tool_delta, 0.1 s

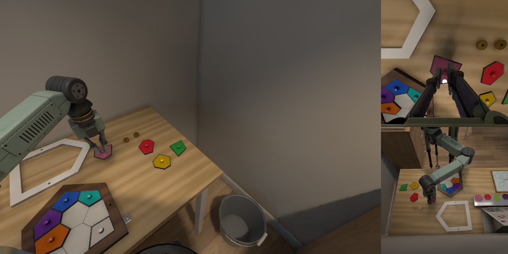R -334 456 394, 0 100 1, 76 0 65, 13. Base. Camera 533, 0 66 75, 100 0 0

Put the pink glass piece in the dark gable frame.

R465481500500499531494 B500500500
